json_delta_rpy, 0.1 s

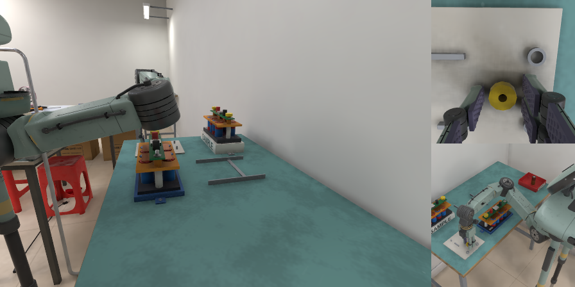R 548 267 27, 0 0 -100, -100 0 0, 40. Camera 550 -599 284, 29 91 -29, 96 -29 2

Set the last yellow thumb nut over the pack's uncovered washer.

{"arm": {"position": {"x": 0.3, "y": -0.8, "z": -0.4}, "grip": 0.17}}
